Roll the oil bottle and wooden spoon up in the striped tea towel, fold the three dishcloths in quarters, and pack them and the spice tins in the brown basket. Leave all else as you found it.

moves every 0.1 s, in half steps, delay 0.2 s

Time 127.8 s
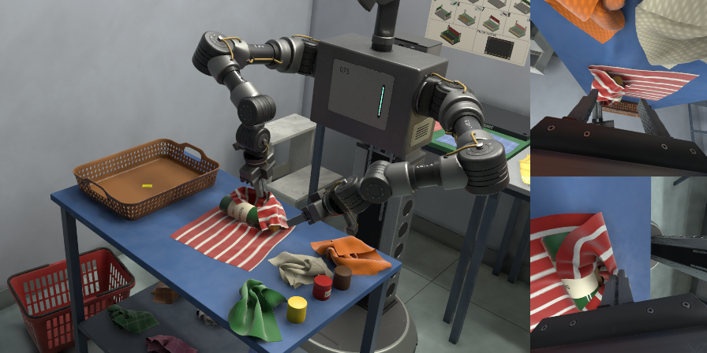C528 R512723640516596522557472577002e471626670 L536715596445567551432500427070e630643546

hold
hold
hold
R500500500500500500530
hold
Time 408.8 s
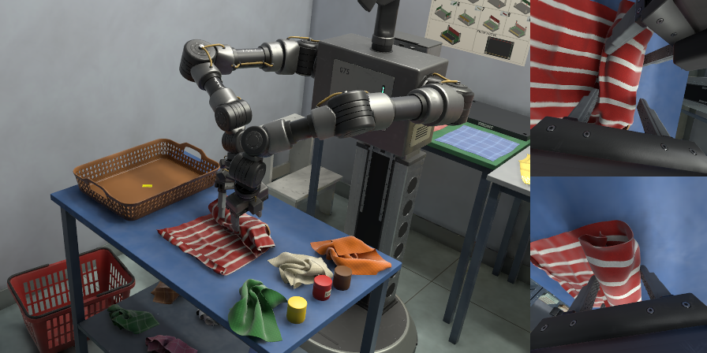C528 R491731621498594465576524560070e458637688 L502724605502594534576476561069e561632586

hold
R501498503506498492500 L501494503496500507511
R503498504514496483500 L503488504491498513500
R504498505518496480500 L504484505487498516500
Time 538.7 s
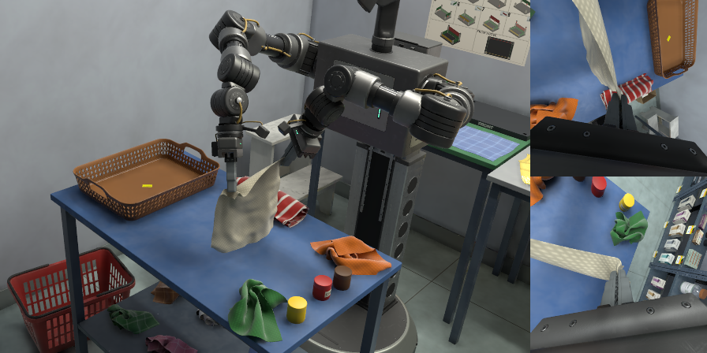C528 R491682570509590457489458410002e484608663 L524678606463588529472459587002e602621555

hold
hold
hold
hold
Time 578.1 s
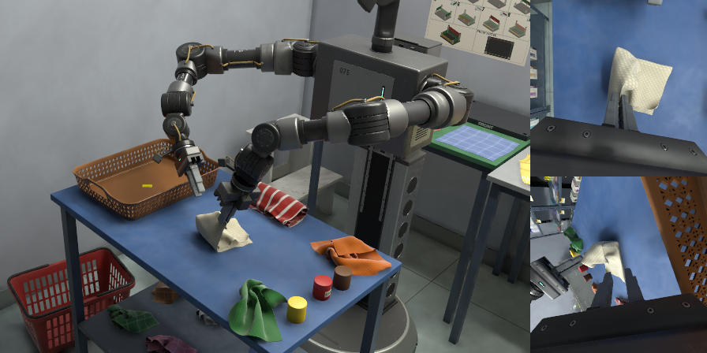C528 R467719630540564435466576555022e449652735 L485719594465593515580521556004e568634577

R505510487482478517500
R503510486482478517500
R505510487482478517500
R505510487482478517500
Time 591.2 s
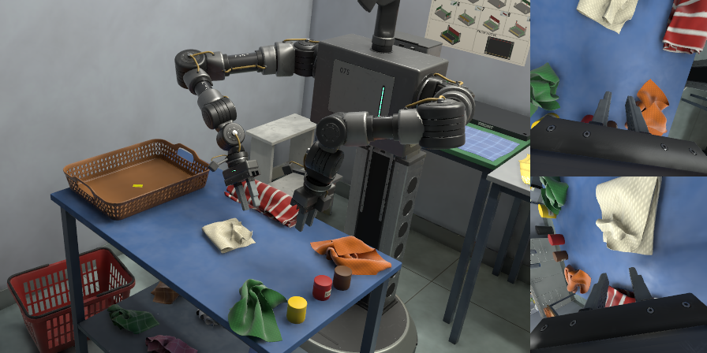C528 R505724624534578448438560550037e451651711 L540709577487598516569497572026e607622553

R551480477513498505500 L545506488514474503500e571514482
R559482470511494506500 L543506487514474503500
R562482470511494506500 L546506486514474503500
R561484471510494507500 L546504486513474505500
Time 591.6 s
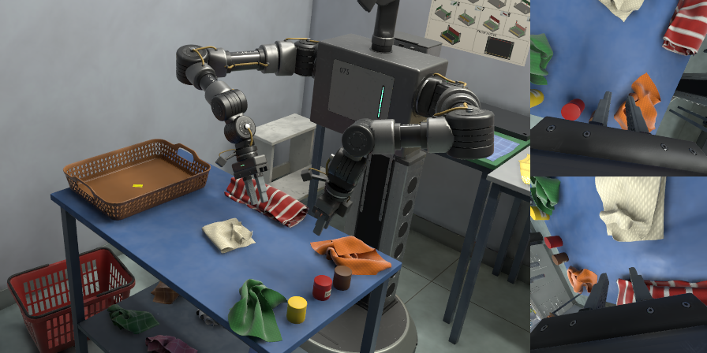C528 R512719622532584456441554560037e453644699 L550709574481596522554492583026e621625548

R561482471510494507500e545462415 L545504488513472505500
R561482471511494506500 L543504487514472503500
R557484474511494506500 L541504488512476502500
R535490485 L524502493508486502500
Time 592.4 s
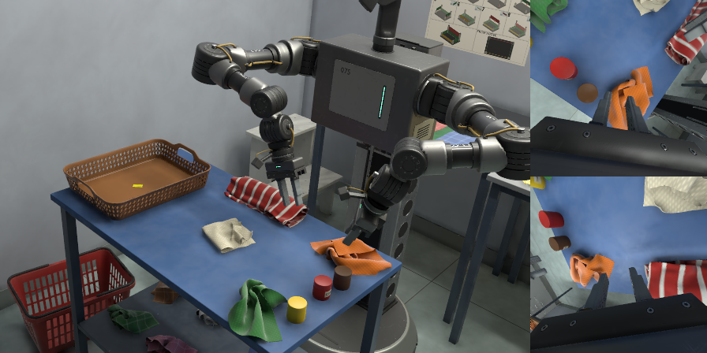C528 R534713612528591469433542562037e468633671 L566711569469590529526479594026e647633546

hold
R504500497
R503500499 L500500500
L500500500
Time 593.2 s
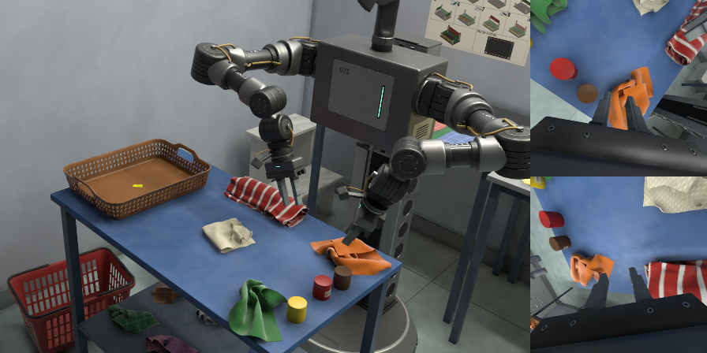C528 R534713612528591469434542562037e468633671 L566711569469591529526479594026e647633546

R523514492498468517500 L500482487502518526500
R523514492498468517500 L500480487503520524500
R521514491499468515500 L498480487503520524500
R520514493499468515500 L495480488505518525500
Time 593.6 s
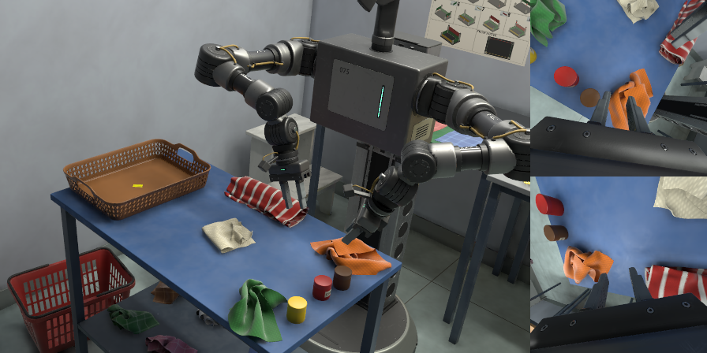C528 R537715611526592472422537550037e473633666 L566708568461586533537482591029e654634547

R520514493498470517500 L497480489505518525500
R521514491498470517500 L500480487503518524500
R521514491498470517500 L502480488503518524500
R520514493498468517500e541484470 L499480488505518525500
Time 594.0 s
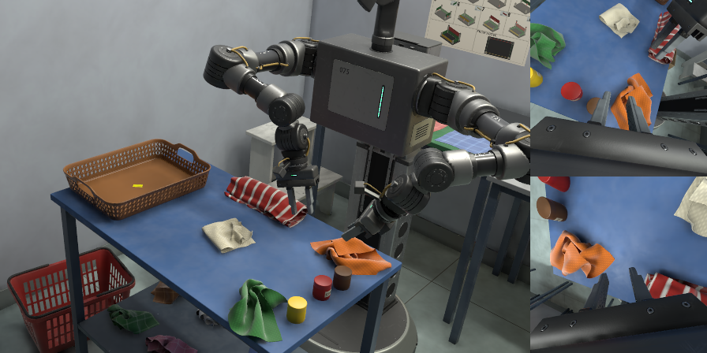C528 R541718609520595476408527529037e480631659 L565704565451577542552487584029e660637548

R518514492499468515500 L499480490505518525500e515506501
R519512490499468515500 L500480491503516524500e512500504
R523514492499470515500 L499486493500510516500e505498503
R523514492496470516500 Le503504499
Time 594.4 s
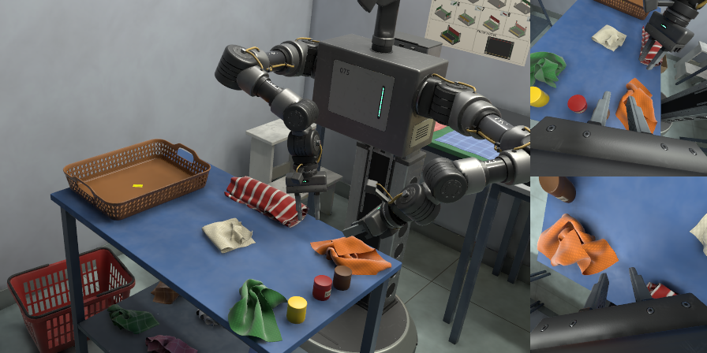C528 R546722607514597479401516506037e489629652 L565700562444566551565496576029e664638549

R520514493496468516500
R519514490499470515500
R520522488499482511500
R518532487
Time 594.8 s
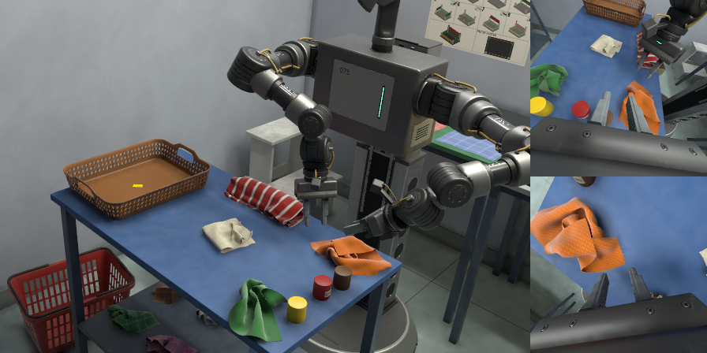C528 R550725605508598480402504482037e498628646 L565698561442562553568501573029e665639549

R518536487
R516536488
R511532492
R504526497
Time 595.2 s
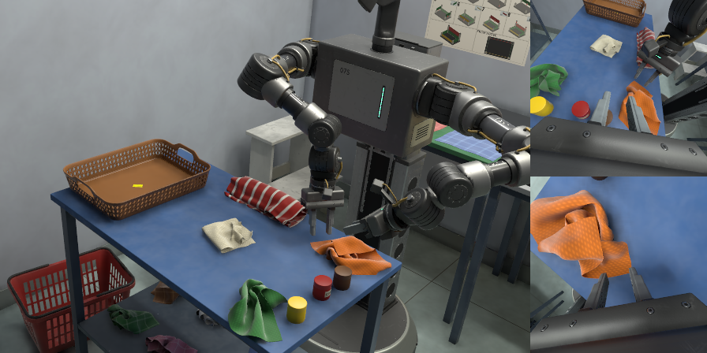C528 R554731602505598480403499474037e505632642 L565698561442562553568501573029e665639549

R500514500
R499506502
hold
hold
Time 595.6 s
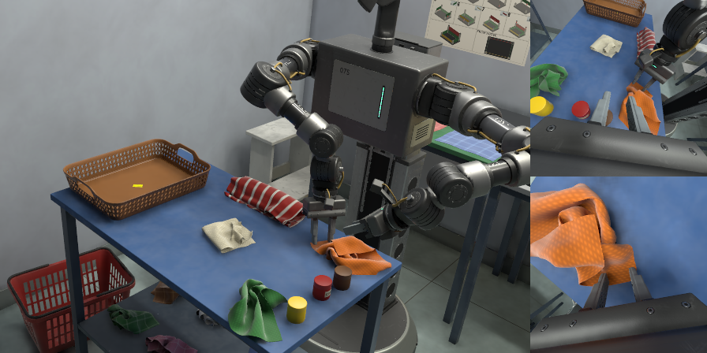C528 R556736601505598480403499475037e507637641 L565698561442562553568501573029e665639549

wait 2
R499498502 L499500502
R497498501 L498500504
hold
R499500502
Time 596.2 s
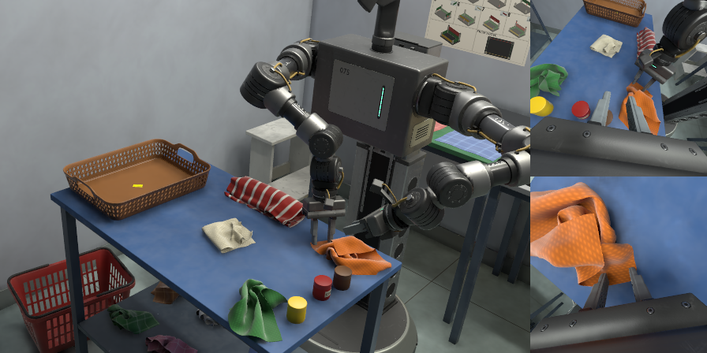C528 R556737601505598480403499475037e507637641 L565698561442562553568501573029e665639549

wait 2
R500502500
R500504500
R500506500
R500506500
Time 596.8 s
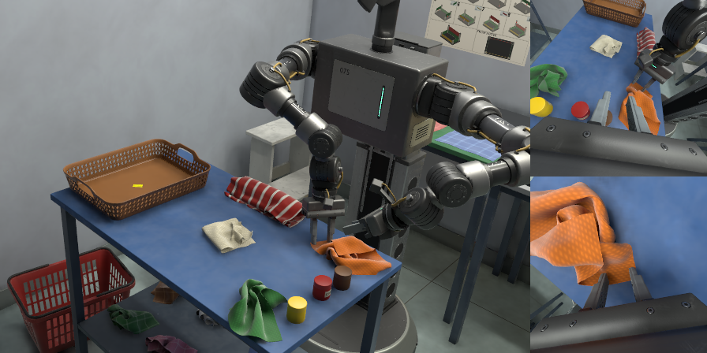C528 R555737601505598480403499475037e507637642 L565698562442562553568501573029e665639549

R500506500
hold
hold
hold
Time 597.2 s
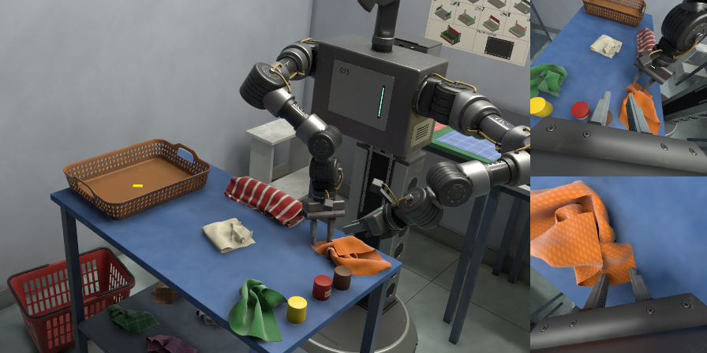C528 R555737601505598480403499475037e507637641 L565698562442562553568501573029e665639549

R500506500500500500497
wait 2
R497506501500500500497
hold
R497506501500500500497
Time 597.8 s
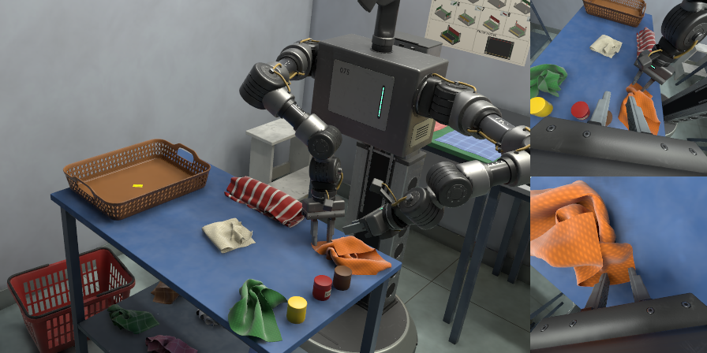C528 R556737601505598480403500475034e507638642 L565698562442562553568501573029e665639549

hold
R500506500502500501497
hold
R500506500500500500497
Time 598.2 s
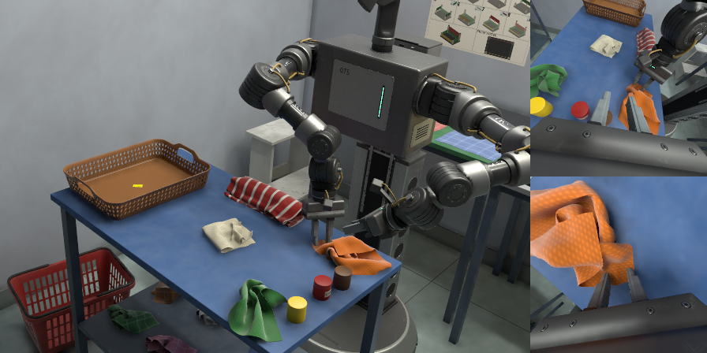C528 R555737601506598479403500474029e506638642 L565698562442562553568501573029e665639549

hold
R497506501500500500497
hold
R497506501500500500497
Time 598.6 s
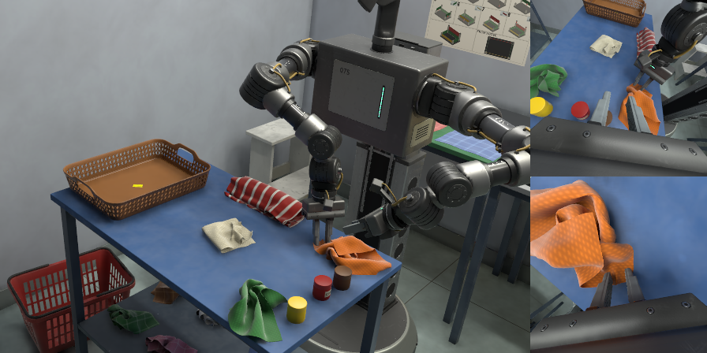C528 R556737601505598480403500474023e506638642 L565698562442562553568501573029e665639549

hold
R498506499500500500497
hold
R500506500499500502497
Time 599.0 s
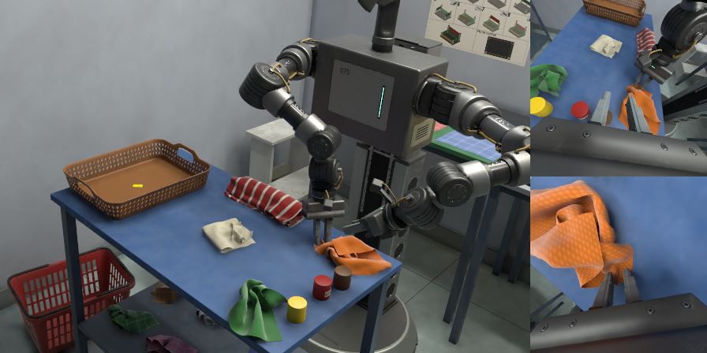C528 R556737601506598480403500474018e506638642 L565698562442562553568501573029e665639549

hold
R499506502502500501497
hold
R497506501500500500497
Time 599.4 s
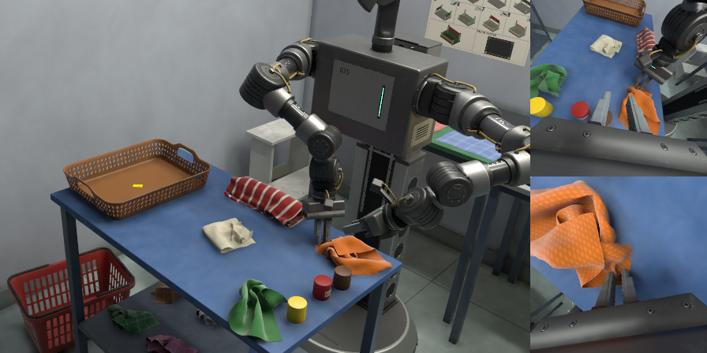C528 R556737601505598479403499474012e507637642 L565698562442562553568501573029e665639549

hold
R497506501500502500497
hold
L498500499
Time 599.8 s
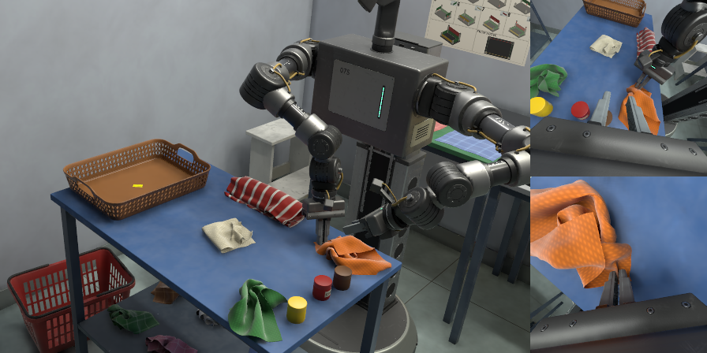C528 R556737601505598480403500474005e506638642 L565698562442562553568501573029e665639549

hold
hold
R497506501500500500507
hold
hold
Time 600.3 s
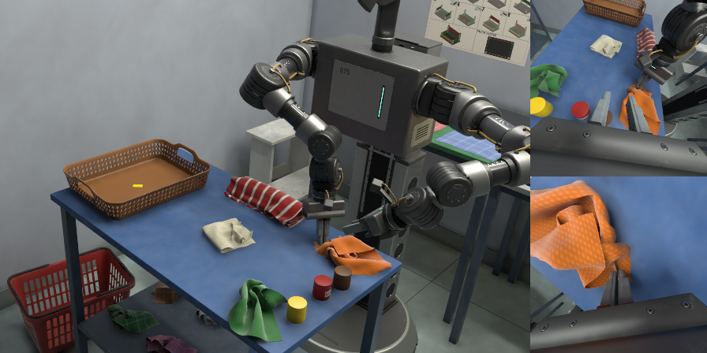C528 R556737601505598480403500475002e506638642 L565698562442562553568501573029e664639549

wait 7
R497498501500500500490
R497494501
R497490501
R497486501
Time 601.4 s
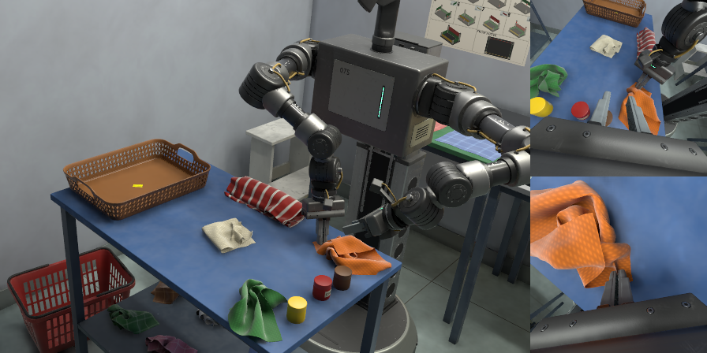C528 R555737601505598479403500475002e506637642 L565698562442562553568501573029e664639549

R497484501
R499480502
R496460503499500497500
R495438502497498494500
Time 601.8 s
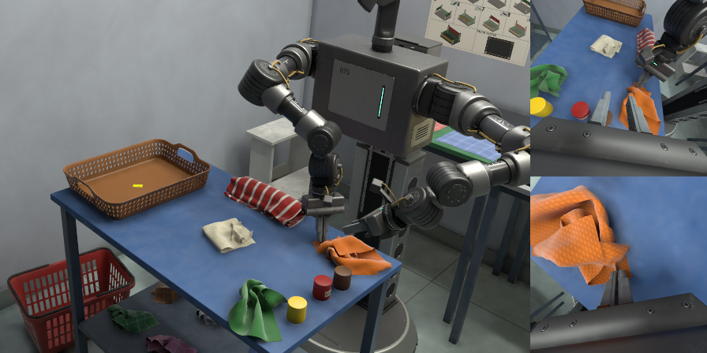C528 R555734601505598479403500475002e505635642 L565698562442562553568501573029e664639549

R494428503493498492500
R494426503493500492500
R494426503496500491500
R494428503496498491500
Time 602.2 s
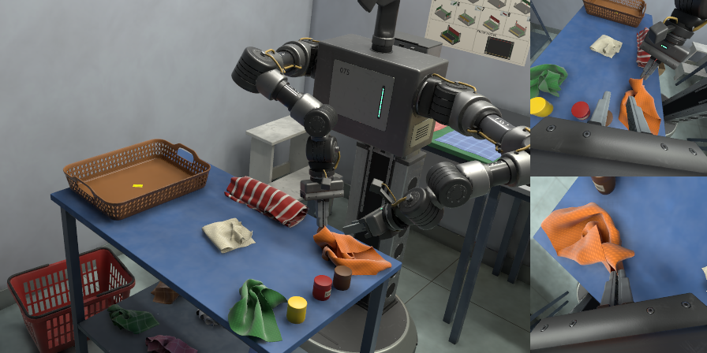C528 R554721602510597476404503474002e500628645 L565698562442562553568501573029e664639549

R494428503494498490500
R492428502493500492500e471454532
R486424501495500493500e474448536
R481420501496498491500
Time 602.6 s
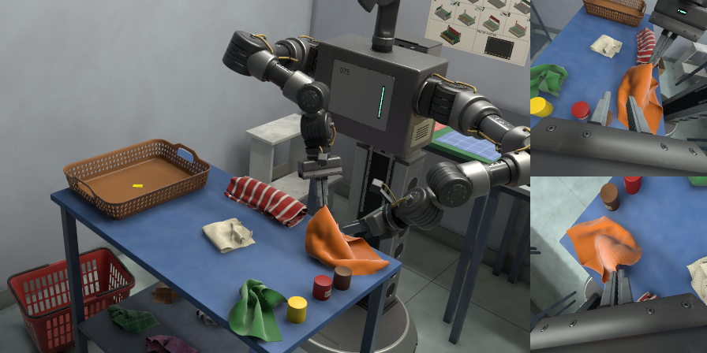C528 R552705602516595472404509473002e493618652 L565698562442562553568501573029e664639549

R479420500496498491500
R477420501495500493500
R477420501495500493500
R478420502494498490500
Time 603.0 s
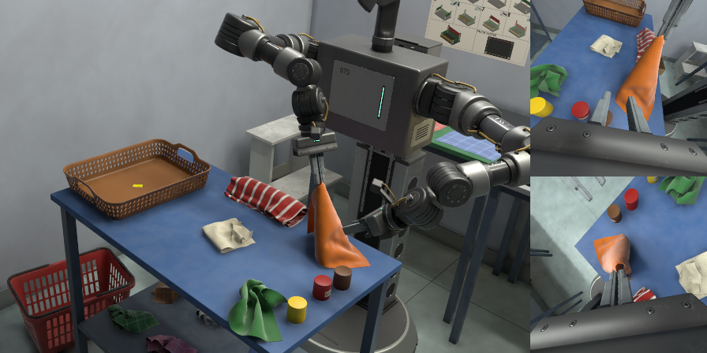C528 R548688602522592468405513472002e487608660 L565698562442562553568501573029e664639549

R479420500494498490500
R479422500495500493500
R480442499496500495500
R484462496497500496500
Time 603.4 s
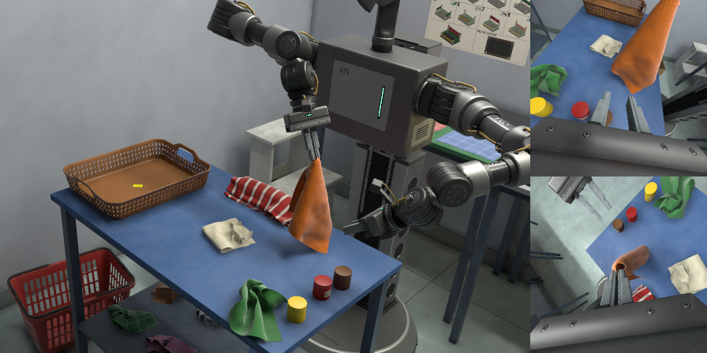C528 R544670603528589464406518471002e481601670 L565698562442562553568501573029e664639549

R483474493499500497500
R483474493498500499500
R485474494496500498500
R487476495e496488516
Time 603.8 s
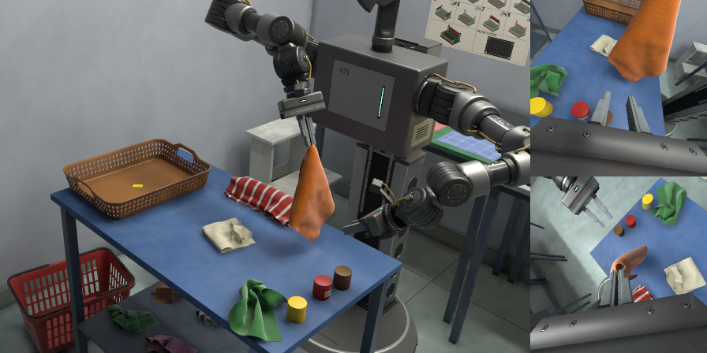C528 R540662602530588463406519470002e479597675 L565698562442562553568501573029e664639549

R490484497e499490511
Re500494504
hold
hold
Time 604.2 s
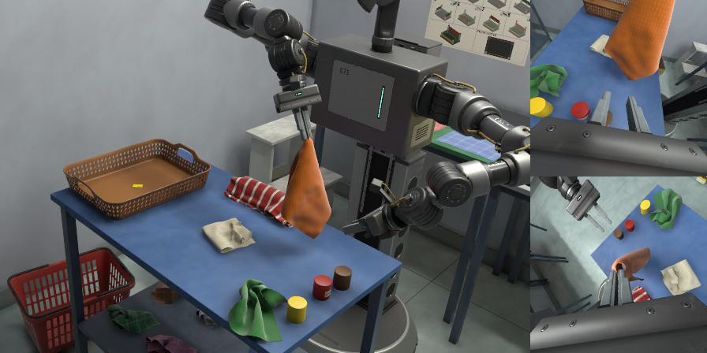C528 R537658601531587462407520470002e478595678 L565698562442562553568501573029e664639549

hold
hold
hold
hold
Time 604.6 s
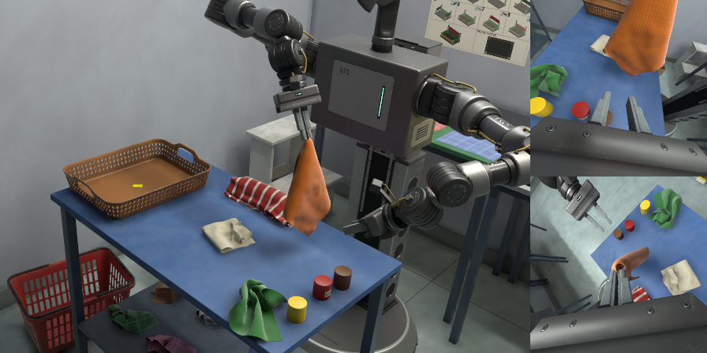C528 R537658601531587462407520470002e478595678 L565698562442562553568501573029e664639549

hold
hold
R501500503
hold
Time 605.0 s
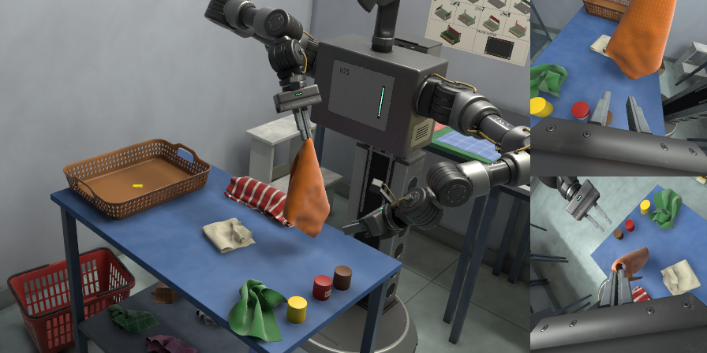C528 R537658601531587462407520470002e478595678 L565698562442562553568501573029e664639549

R500500500
hold
hold
hold
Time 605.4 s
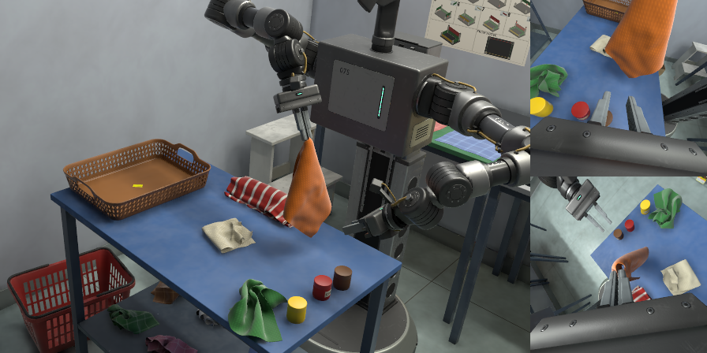C528 R537658601531587462407520470002e478595678 L565698562442562553568501573029e664639549

hold
hold
hold
hold
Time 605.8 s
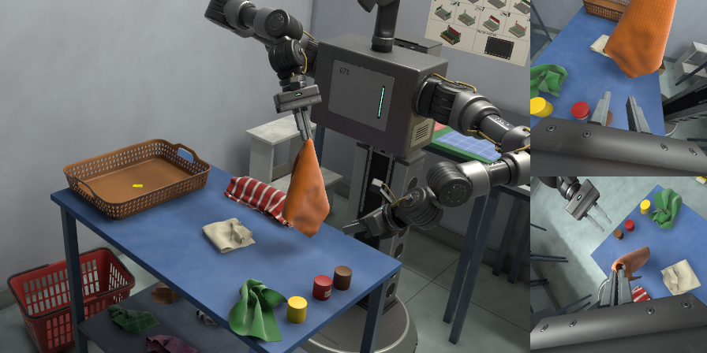C528 R537658601531587462407520470002e478595678 L565698562442562553568501573029e664639549

hold
hold
hold
hold
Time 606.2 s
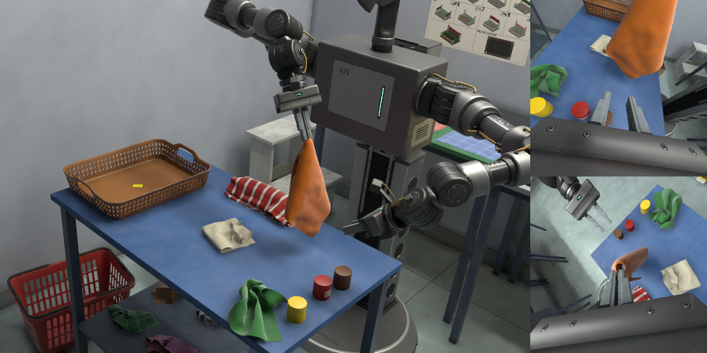C528 R537658601531587462407520470002e478595678 L565698562442562553568501573029e664639549

hold
hold
hold
hold
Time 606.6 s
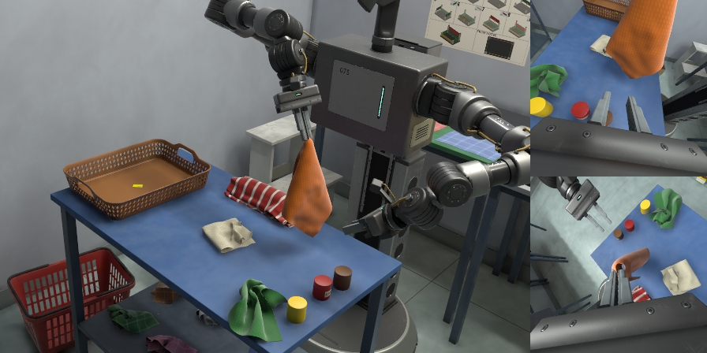C528 R537658601531587462407520470002e478595678 L565698562442562553568501573029e664639549

hold
hold
hold
hold
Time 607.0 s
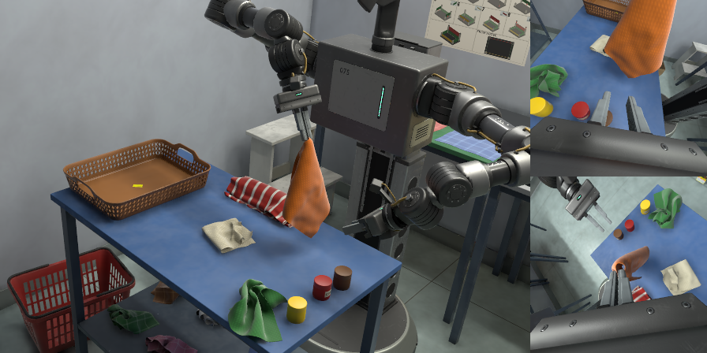C528 R537658601531587462407520470002e478595678 L565698562442562553568501573029e664639549

hold
hold
hold
hold
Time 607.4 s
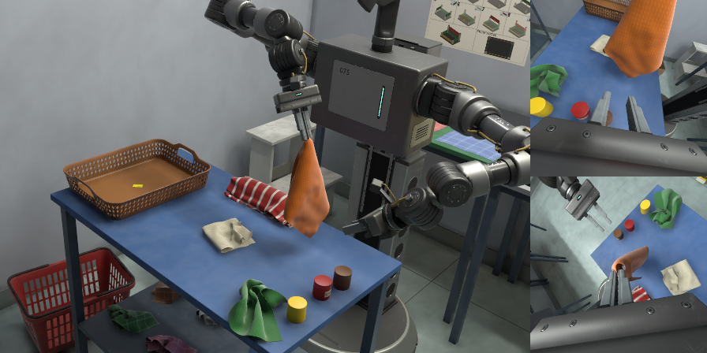C528 R537658601531587462407520470002e478595678 L565698562442562553568501573029e664639549

hold
hold
hold
hold
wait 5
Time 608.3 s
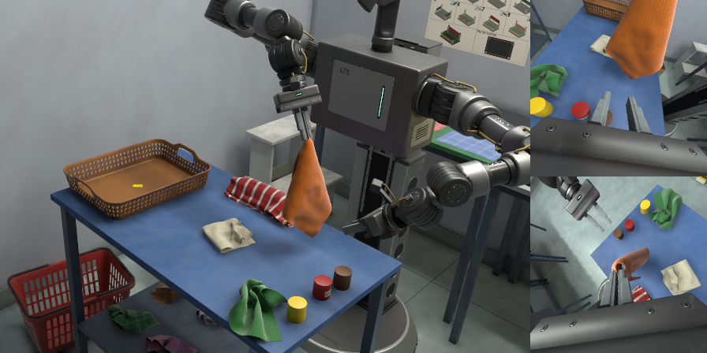C528 R537658601531587462407520470002e478595678 L565698562442562553568501573029e664639549

hold
hold
hold
R499500502496490503500 L491500509504506502500
R496498503494478508500 L484502517507514504500
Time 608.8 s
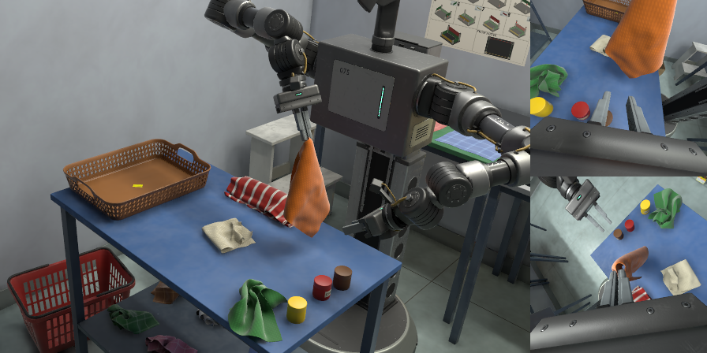C528 R537658601531587462407520470002e478595678 L565698562442562553568501573029e664639549

R495500502492474511500 L480502521507516504500
R497500501492474511500 L479502518507516504500
R499498502492474511500 L481502519507516504500
R499498502492474511500 L481502519506516506500
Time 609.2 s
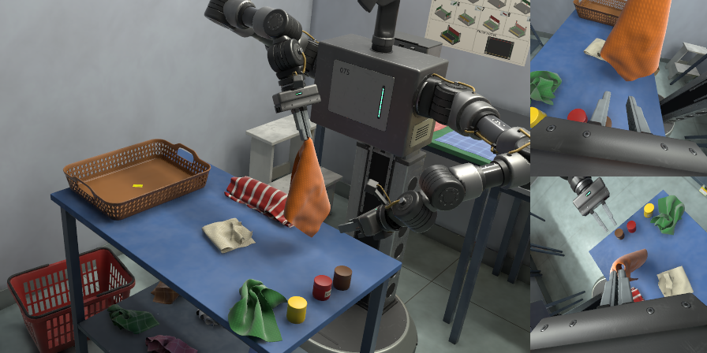C528 R537658601531587462410513458002e478594678 L562698564445559560574499568029e660639548

R496498503491476509500 L482502517506514506500
R496500503491476509500 L481502519507514504500
R495500502492474511500 L481502519507516504500
R497500501492474511500 L482500517506516506500
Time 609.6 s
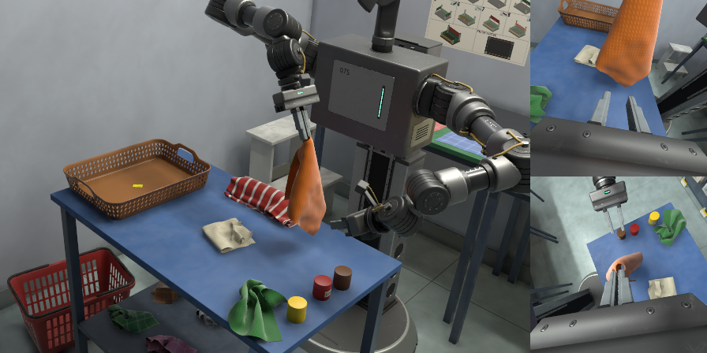C528 R536658601531587462419503441002e478594679 L558699568451553569581499558029e652641546

R497498501492474511500 L482500517506516506500
R496498503492474511500 L482502517505514503500
R496498503492476511500 L489500512504508502500
R496500503492476511500
